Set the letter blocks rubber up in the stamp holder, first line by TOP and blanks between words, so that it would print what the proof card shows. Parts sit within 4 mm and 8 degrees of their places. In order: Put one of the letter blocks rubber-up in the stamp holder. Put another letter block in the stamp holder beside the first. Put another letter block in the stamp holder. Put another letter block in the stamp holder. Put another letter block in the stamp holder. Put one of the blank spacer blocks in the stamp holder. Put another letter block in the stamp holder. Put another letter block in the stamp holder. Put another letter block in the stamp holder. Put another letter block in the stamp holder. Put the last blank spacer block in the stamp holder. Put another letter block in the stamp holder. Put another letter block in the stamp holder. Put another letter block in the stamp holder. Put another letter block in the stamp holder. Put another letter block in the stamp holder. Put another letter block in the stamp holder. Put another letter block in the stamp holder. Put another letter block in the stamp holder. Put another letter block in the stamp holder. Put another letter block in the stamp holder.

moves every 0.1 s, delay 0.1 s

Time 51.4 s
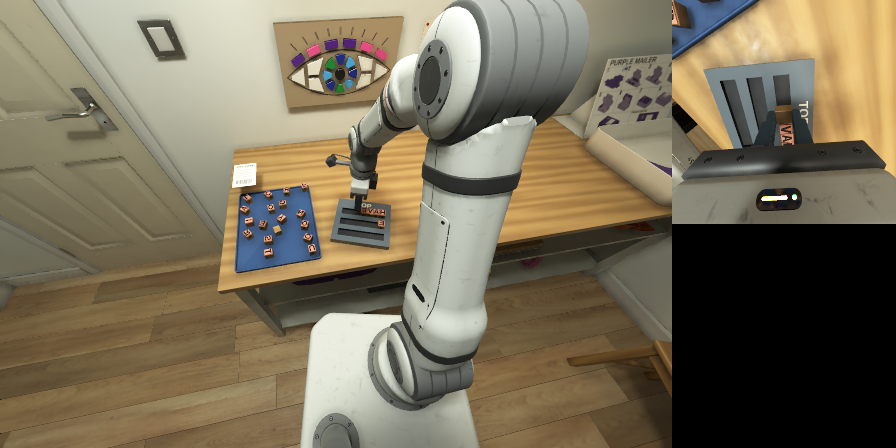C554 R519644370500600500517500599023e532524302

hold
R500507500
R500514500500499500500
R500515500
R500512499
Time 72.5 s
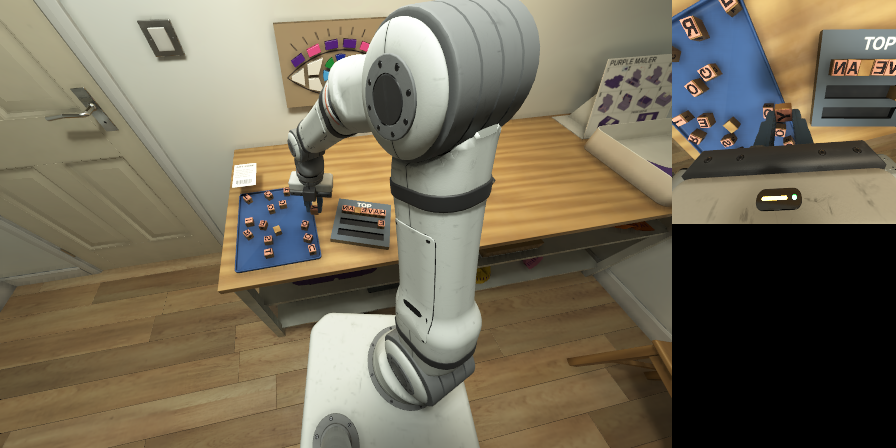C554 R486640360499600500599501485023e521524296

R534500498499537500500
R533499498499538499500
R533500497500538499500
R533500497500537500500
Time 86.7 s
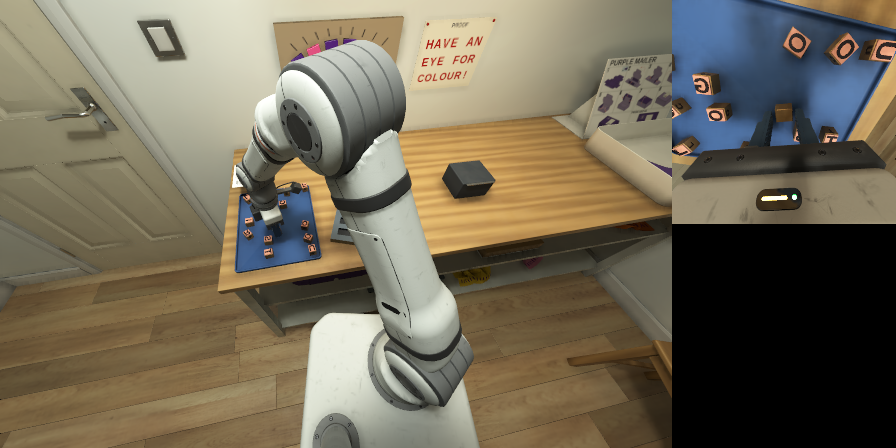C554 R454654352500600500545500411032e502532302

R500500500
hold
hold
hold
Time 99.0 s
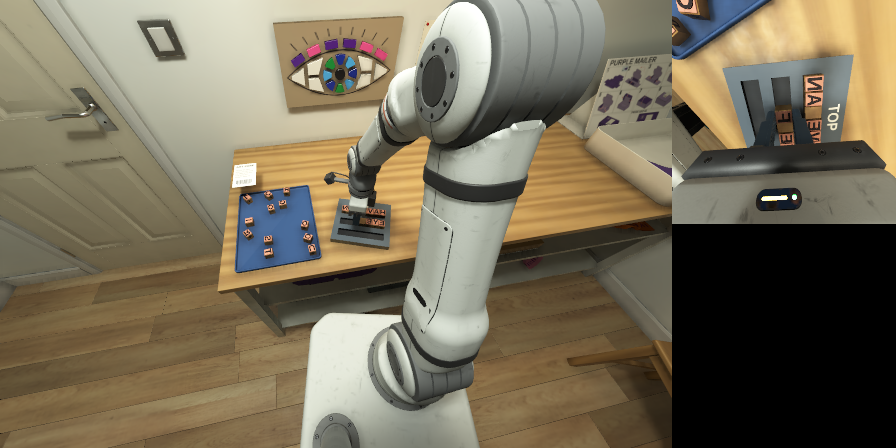C554 R517651360499600500518500598023e531523299

R501503500500500500500
R500500500
hold
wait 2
R500494500
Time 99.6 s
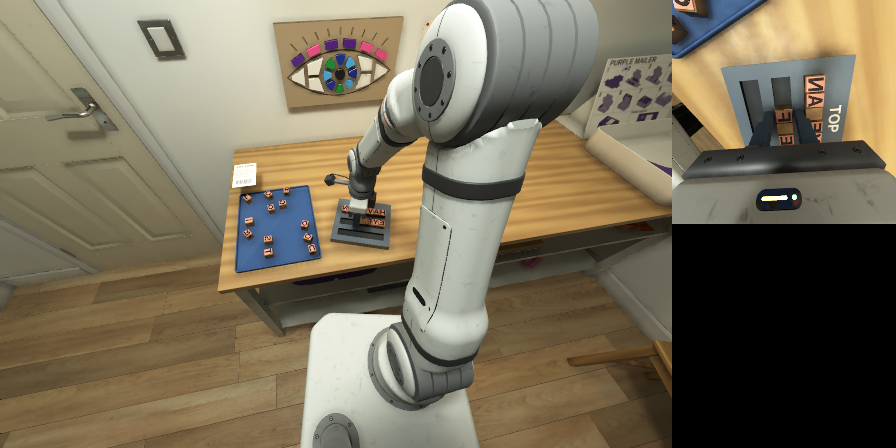C554 R517652360499600500517500599032e531524299

R499487500500499500500
R496480498500495500500
R491476496500489500500
R482479492500479500500
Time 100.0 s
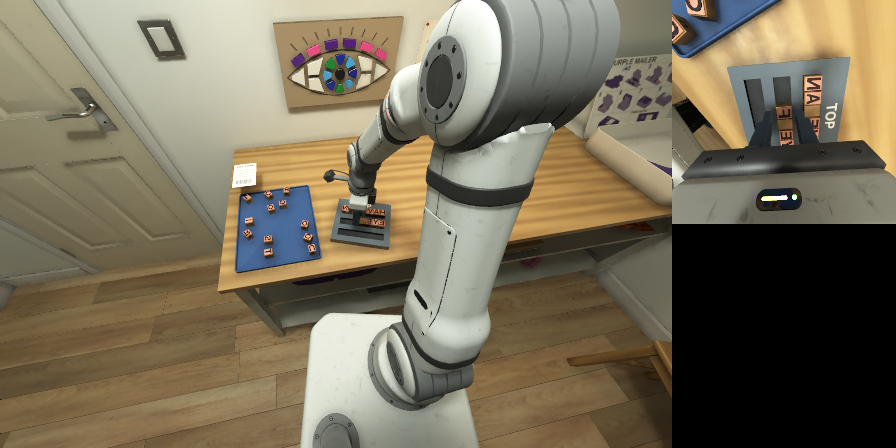C554 R516647359499600500514500599032e532522296

R473486489500470500500
R468493488500465500500
R467497487500463500500
R467500487500462500500
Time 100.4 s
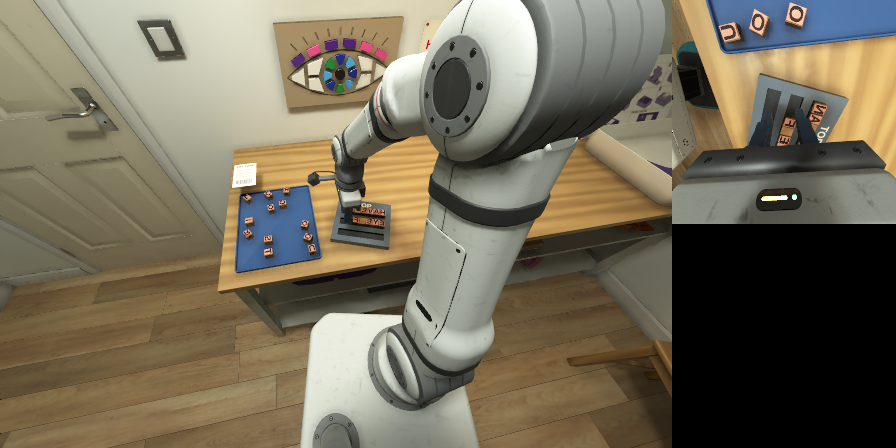C554 R506641355499600500475500597032e530520290

R467500486500462500500
R467500487500462500500
R468501487500463500500
R469504487500468500500
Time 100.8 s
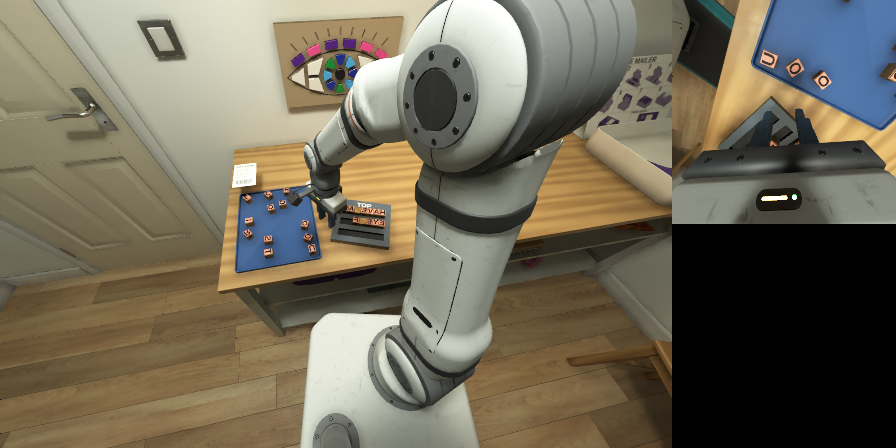C554 R492641350500600500427500569032e526520288

R472506488500474500500
R479508491500483500500
R486509495500491501500
R493508498500496501500
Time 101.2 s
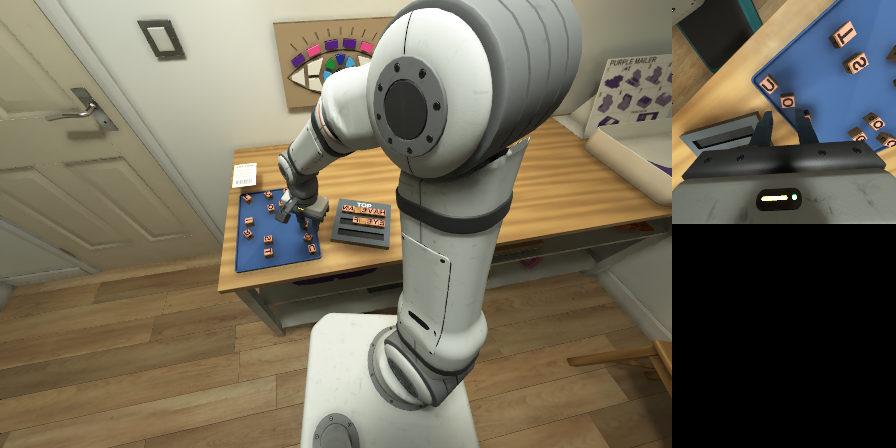C554 R481643345501600500407501536032e521522289

R498505499
hold
R500501500
hold
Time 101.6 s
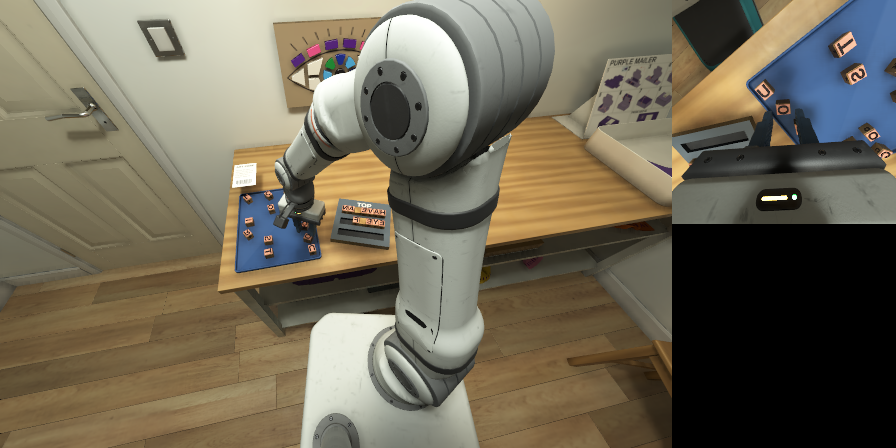C554 R479645344500600500405500532032e519522290

hold
R501505501
R502511501500501500500
R502515501
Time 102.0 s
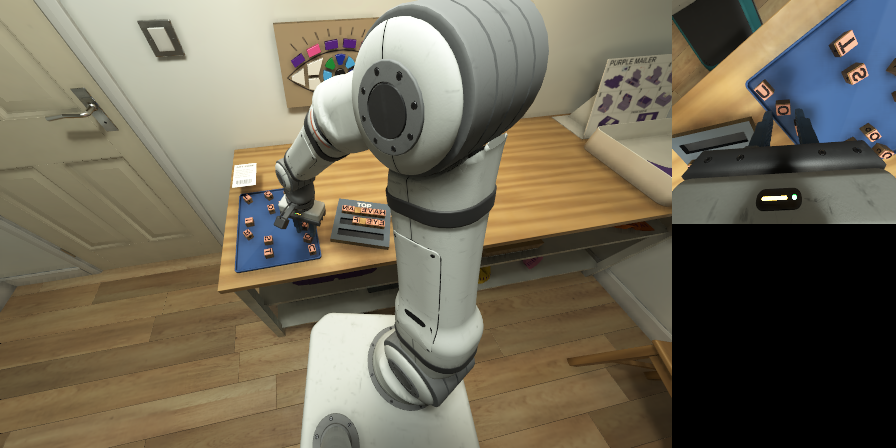C554 R479647345500600500405500533032e519522291

R500515501
R500512500
R500510500
R500505500
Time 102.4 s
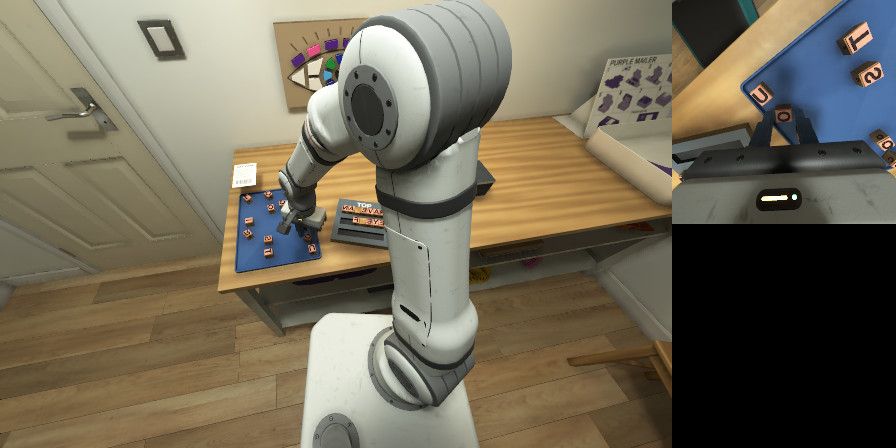C554 R480653345500600500406500533032e516524294

hold
hold
R500500500500500500468
R500500500
hold
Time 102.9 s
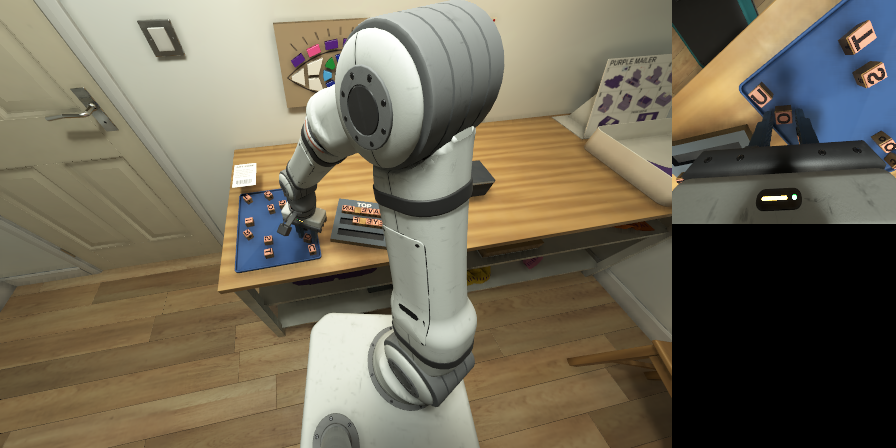C554 R480654345500600500406500533028e516525295

hold
hold
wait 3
R500492500
R500484500
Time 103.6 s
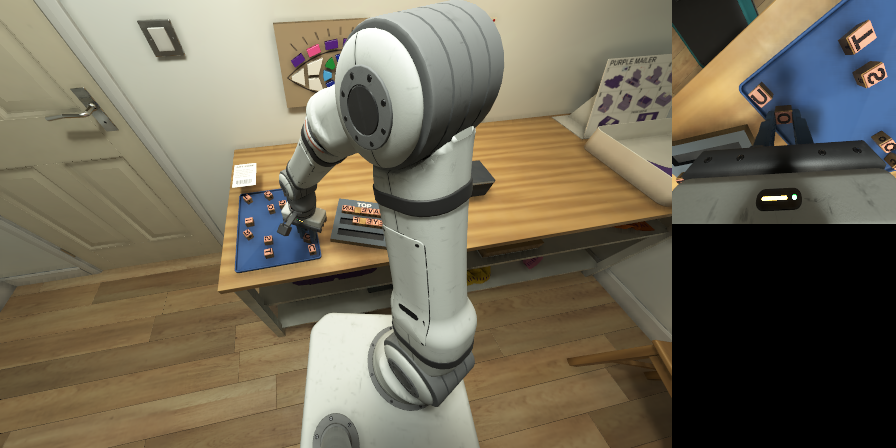C554 R480654345500600500406500533023e516525295

R502475500500502500500
R504472502500506500500
R511475506500514500500
R518482509500523500500
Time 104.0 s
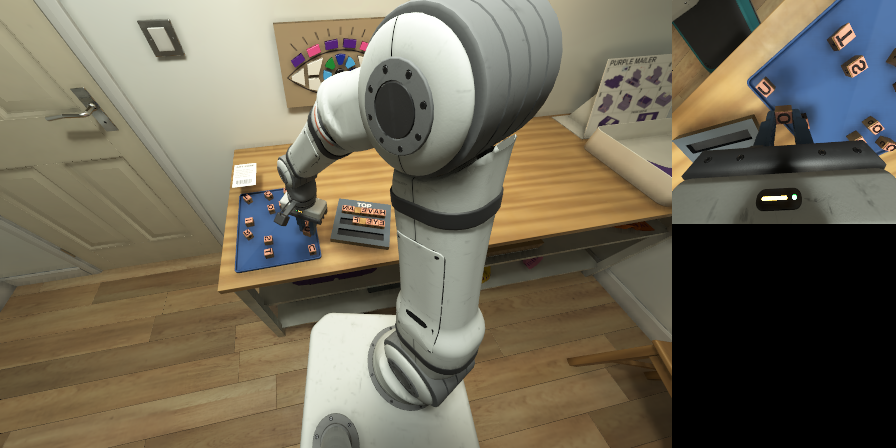C554 R481643345500600500408500539023e520522290

R522491511500529500500
R523497511500532500500
R524500512500533499500
R525500512500532499500
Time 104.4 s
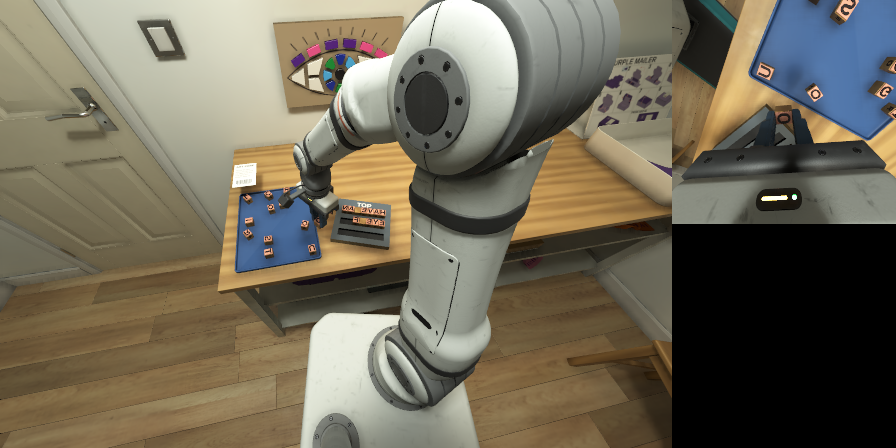C554 R490640350499600500433500574023e525521288

R525500512500532500500
R524500512500533500500
R524500512500533500500
R524501512500532500500
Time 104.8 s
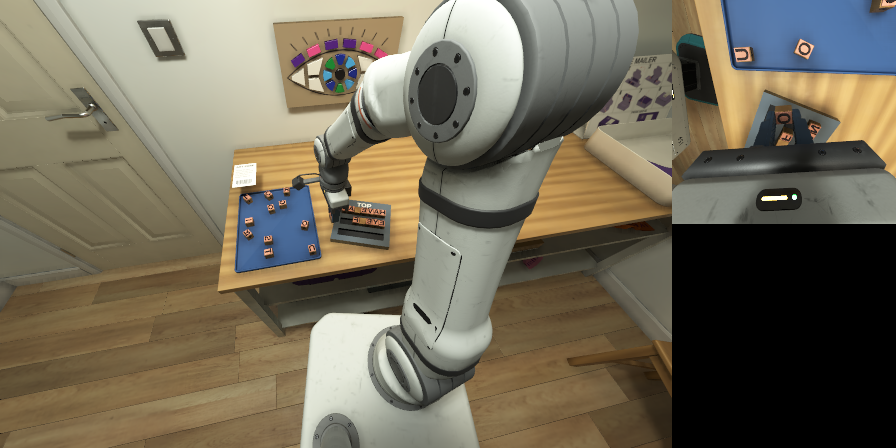C554 R500640355500600500475500597023e527521290

R523503511500528500500
R521505510500523499500
R516507508500515499500
R510508505501508500500
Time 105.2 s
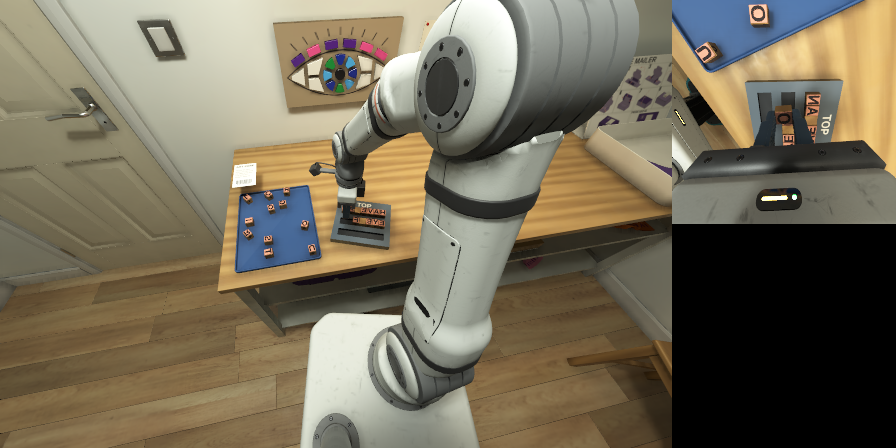C554 R510642360500600499513501599023e530521293

R505508503
R502505501
R500502500
hold
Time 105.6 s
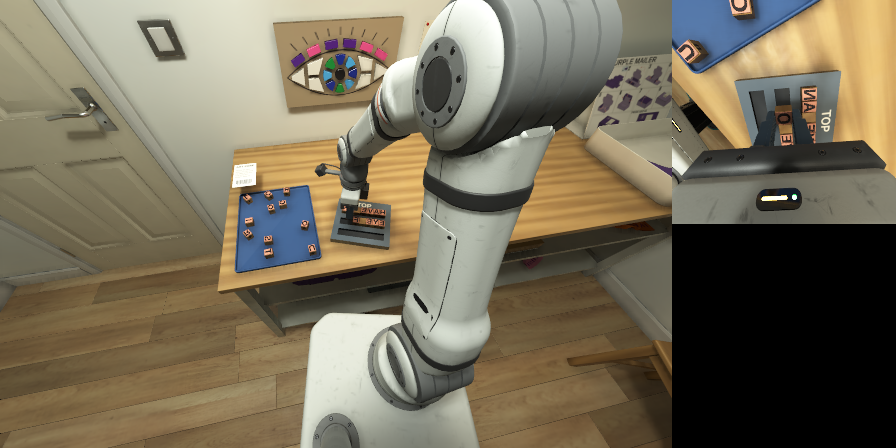C554 R512644361500600500517500599023e530522295

hold
R500500500
R500501500
R500507499
R500514499
R500515500
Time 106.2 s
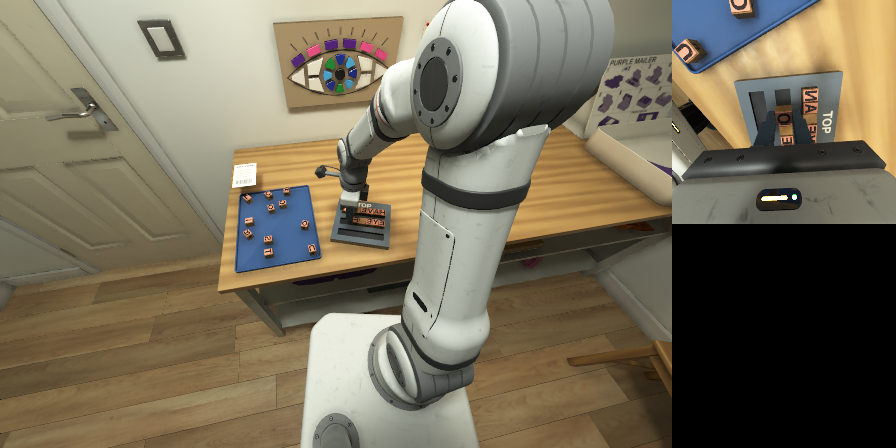C554 R512646361500600500517500599023e530522296

R501513500
R501510500
R501508499500500500510
R501505500500500500509
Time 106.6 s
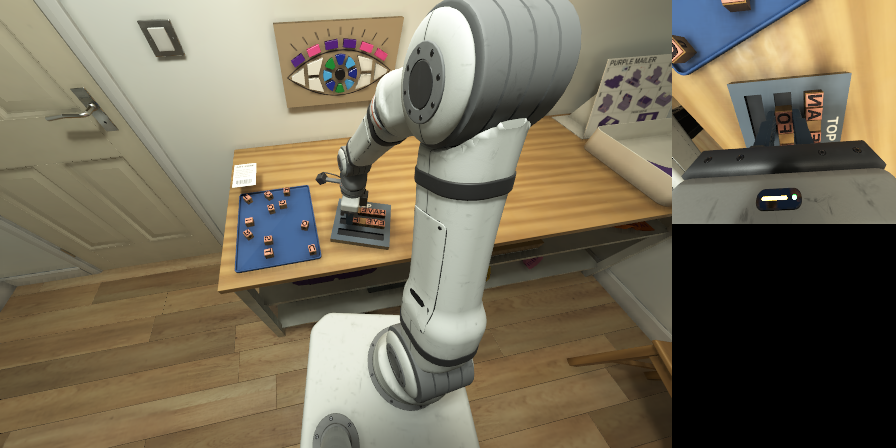C554 R512652360500600500517500599023e529524300

hold
hold
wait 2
R500494499
R499487500
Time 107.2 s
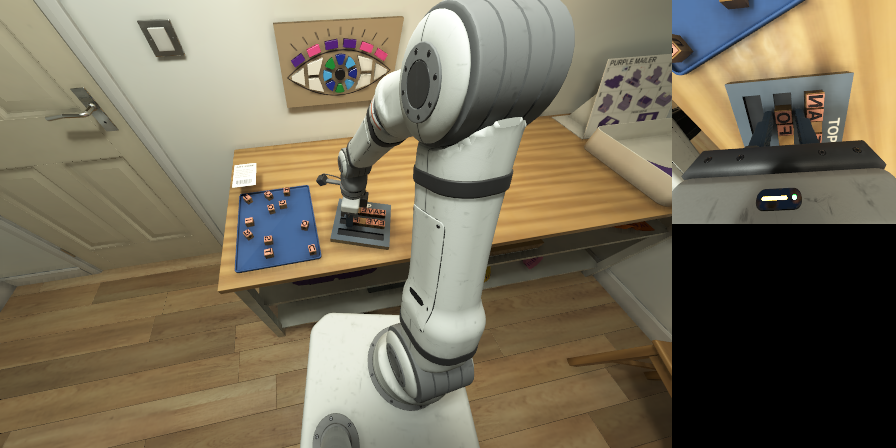C554 R512652361500600500517500599032e529524301

R494480503500499500500
R486477509500498500500
R472479517500496500500
R461485524500495500500
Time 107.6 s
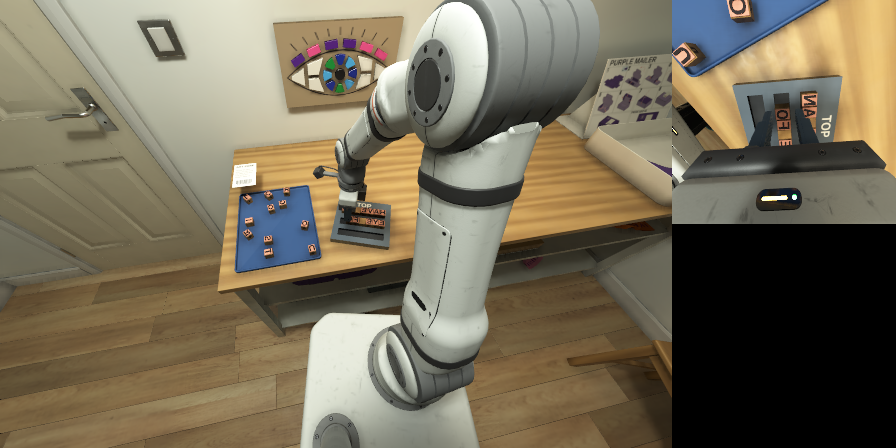C554 R509645362500600500516500599032e529523297

R454493527500494500500
R453498528500493500500
R452500529500493500500
R452501530500493500500
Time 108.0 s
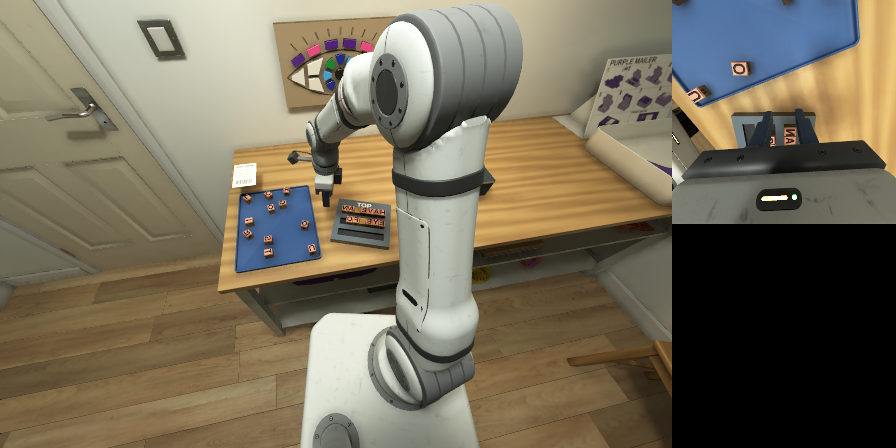C554 R491641373500600500507500600032e521527304

R452501529500493500500
R453501528500493501500
R455503527500494501500
R459505525500495500500
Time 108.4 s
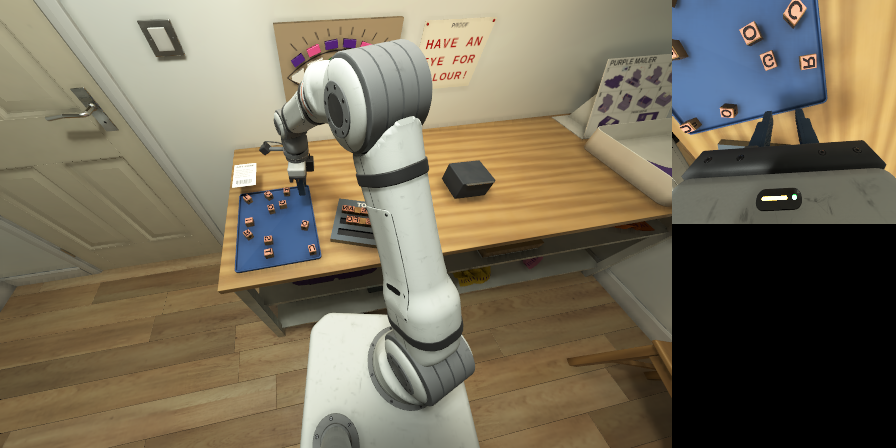C554 R471641385500600500497500600032e510536315

R469507519
R480508512501499501500
R491507506501499501500
R496505502
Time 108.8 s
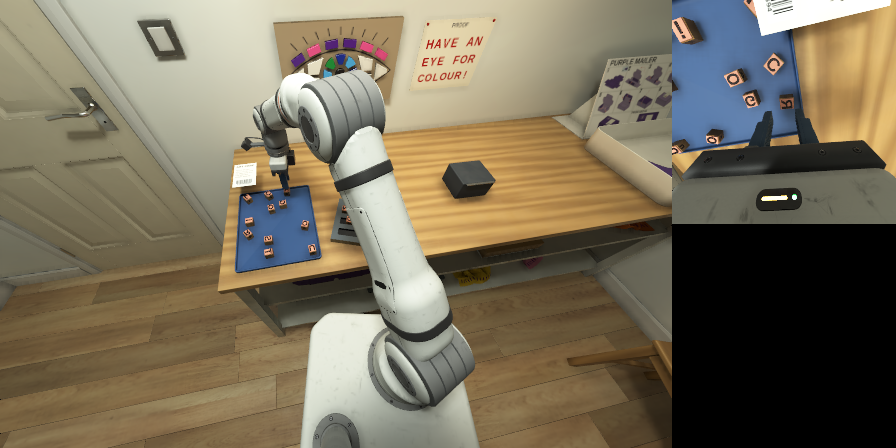C554 R458644393501600500492501600032e502546322

hold
hold
hold
R501509500
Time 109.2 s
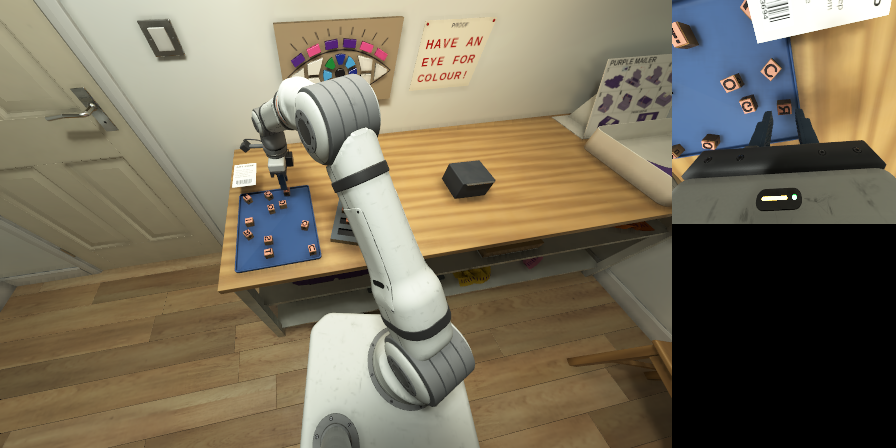C554 R456646394500600500491500600032e501547323

R502518500
R501520501
R500516500
R500509500
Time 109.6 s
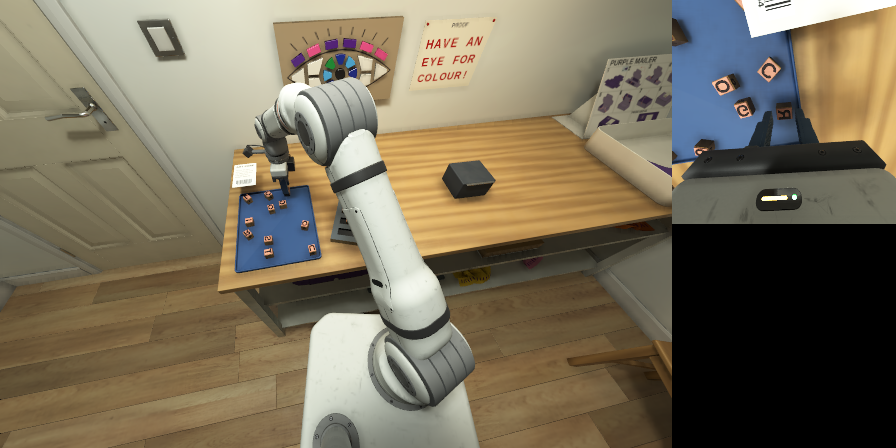C554 R457651394500600500491500600032e500548325

hold
hold
R500499500500500500468
hold
hold
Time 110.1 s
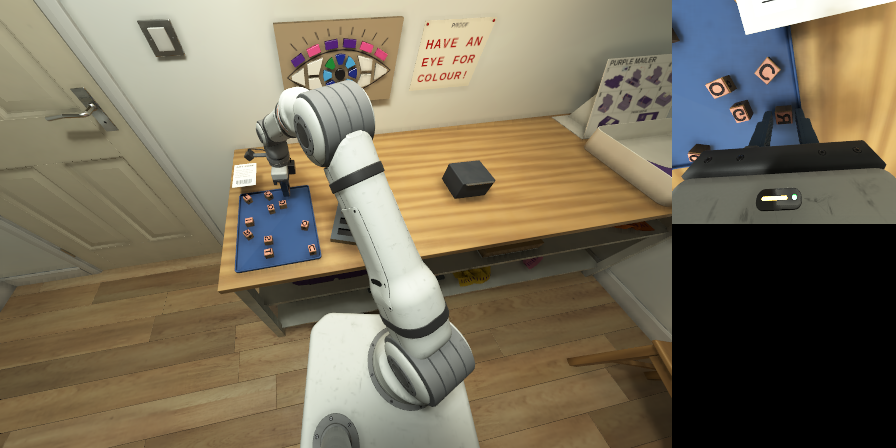C554 R457654394500600500491500600032e500549326

hold
hold
hold
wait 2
R500493499
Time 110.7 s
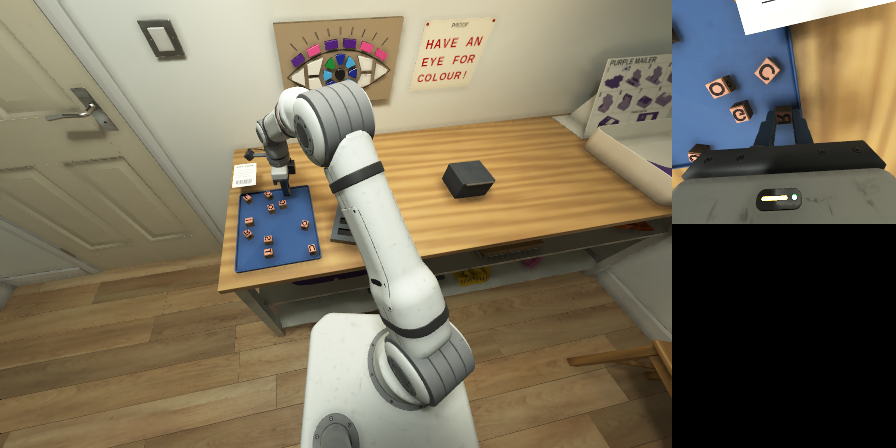C554 R457654394500600500491500600023e500549326

R501484499
R503475498500501500500
R508472495
R520475487500503500500
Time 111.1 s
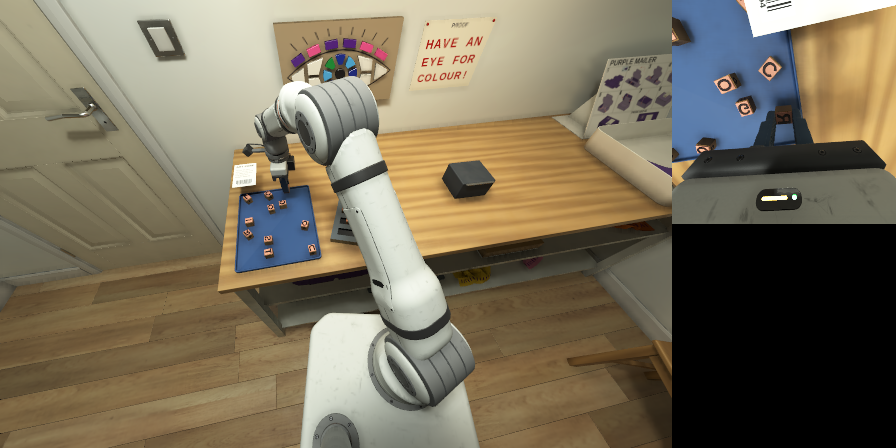C554 R457648394500600500492500600023e501547324

R532482479500505500500
R540490473500507500500
R544496471499507500500
R545500470499507500500
